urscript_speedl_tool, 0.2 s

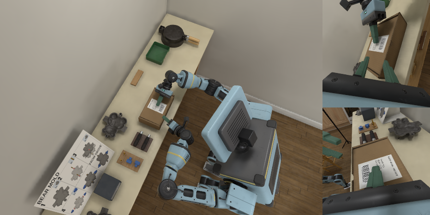R 31 1310 625, -39 61 -69, -87 -1 49, 0. L 83 1275 502, -55 44 71, 53 84 -11, 40. Base. Camera 1399, 4 91 42, 100 -4 0

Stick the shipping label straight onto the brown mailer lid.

speedl(in_tool([0.016, 0.000, -0.012, 0.00, 0.00, 0.00]), a=5) # right
rq_move(255) # right
speedl(in_tool([-0.170, -0.047, -0.126, -0.12, 0.02, -0.46]), a=5) # left
rq_move(138) # left
set_base([0.000, 0.000, 0.00])
